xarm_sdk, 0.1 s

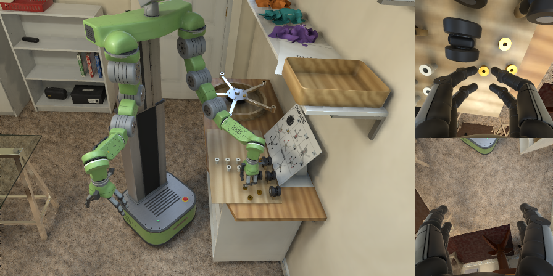R 326 -512 974, 0 0 -100, 86 52 0, 126, tips 18 -74 147, 18 74 147, -18 74 147, -18 -74 147. L 598 109 847, 0 0 -100, 82 -57 0, 23, tips 18 19 147, 18 -19 146, -18 -19 147, -18 19 146. Base. Camera 1054 -813 1978, -48 59 -65, 74 67 7
right.set_servo_cartesian([325.7, -512.2, 974.5, -180.0, -0.1, 121.2])
right.set_gripper_position(850)
right.move_thumb(18.4, -73.8, 146.7)
right.move_index(18.4, 73.7, 146.7)
right.move_middle(-18.4, 73.7, 146.7)
right.move_ring(-18.4, -73.7, 146.7)
left.set_servo_cartesian([597.8, 108.8, 847.2, -179.9, 0.1, 55.2])
left.set_gripper_position(153)
left.move_thumb(18.1, 19.3, 146.5)
left.move_index(18.4, -19.4, 146.2)
left.move_middle(-18.4, -19.3, 146.8)
left.move_ring(-18.4, 18.7, 146.5)
base.move(0.0, 0.0, 0.0)

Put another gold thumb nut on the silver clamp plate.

right.set_servo_cartesian([325.8, -512.1, 974.5, -179.9, -0.1, 121.2])
left.set_servo_cartesian([596.8, 108.1, 840.5, -179.8, 0.1, 51.7])
left.set_gripper_position(156)
left.move_thumb(19.0, 18.9, 146.7)
left.move_index(18.4, -19.8, 146.4)
left.move_middle(-18.4, -19.1, 146.4)
left.move_ring(-18.4, 18.8, 146.4)
